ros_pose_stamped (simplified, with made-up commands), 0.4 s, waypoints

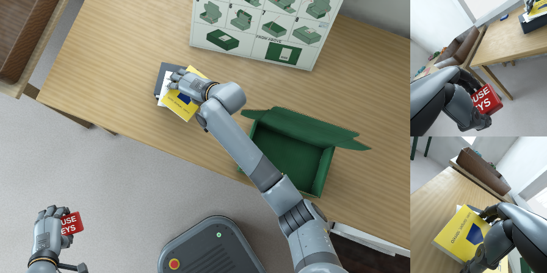R 619 -280 844, 13 6 -99, 92 36 14, 96, tips 17 -15 121, 29 106 123, 6 104 124, -18 104 121. L 466 199 913, 8 -3 -100, -96 26 -8, 50, tips 16 -12 124, 26 -78 125, 6 -79 125, -15 -79 121. Base. Camera 336 -167 1888, 14 -8 -99, -54 -84 0
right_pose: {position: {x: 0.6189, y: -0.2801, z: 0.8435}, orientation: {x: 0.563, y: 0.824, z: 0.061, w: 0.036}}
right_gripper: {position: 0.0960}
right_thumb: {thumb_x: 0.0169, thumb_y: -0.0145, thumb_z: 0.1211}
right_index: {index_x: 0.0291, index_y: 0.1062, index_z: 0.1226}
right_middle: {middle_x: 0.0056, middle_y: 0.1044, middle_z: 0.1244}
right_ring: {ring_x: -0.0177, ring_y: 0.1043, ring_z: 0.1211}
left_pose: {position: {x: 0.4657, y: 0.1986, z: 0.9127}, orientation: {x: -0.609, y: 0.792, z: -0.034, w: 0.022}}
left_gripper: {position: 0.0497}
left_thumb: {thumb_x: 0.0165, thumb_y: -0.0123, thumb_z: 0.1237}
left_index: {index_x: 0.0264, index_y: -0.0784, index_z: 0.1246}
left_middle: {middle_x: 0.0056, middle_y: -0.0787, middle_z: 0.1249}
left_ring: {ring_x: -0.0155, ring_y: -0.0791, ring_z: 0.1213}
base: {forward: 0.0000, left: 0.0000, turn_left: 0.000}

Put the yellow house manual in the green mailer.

right_pose: {position: {x: 0.6189, y: -0.2803, z: 0.8628}, orientation: {x: 0.563, y: 0.823, z: 0.060, w: 0.035}}
right_gripper: {position: 0.0885}
right_thumb: {thumb_x: 0.0159, thumb_y: -0.0007, thumb_z: 0.1251}
right_index: {index_x: 0.0293, index_y: 0.0998, index_z: 0.1246}
right_middle: {middle_x: 0.0056, middle_y: 0.0960, middle_z: 0.1253}
right_ring: {ring_x: -0.0177, ring_y: 0.0992, ring_z: 0.1221}
left_pose: {position: {x: 0.4652, y: 0.1987, z: 0.9134}, orientation: {x: -0.609, y: 0.792, z: -0.034, w: 0.023}}
left_gripper: {position: 0.0346}
left_thumb: {thumb_x: 0.0176, thumb_y: -0.0333, thumb_z: 0.1207}
left_index: {index_x: 0.0274, index_y: -0.0674, index_z: 0.1237}
left_middle: {middle_x: 0.0056, middle_y: -0.0714, middle_z: 0.1235}
left_ring: {ring_x: -0.0174, ring_y: -0.0769, ring_z: 0.1209}
